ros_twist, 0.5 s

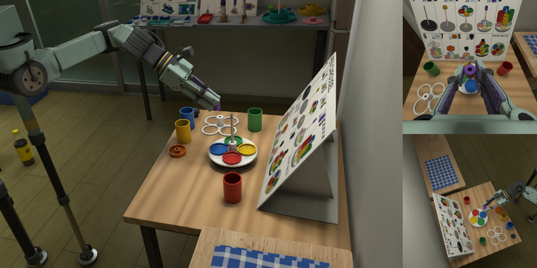R 774 -41 201, 77 -20 -61, -25 -97 0, 23. Camera 822 -896 662, -8 83 -56, 100 5 -7

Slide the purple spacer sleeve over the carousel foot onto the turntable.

twist: {linear: {x: 0.086, y: -0.019, z: -0.016}, angular: {x: 0.01, y: -0.02, z: 0.02}}
gripper: {position: 0.013}
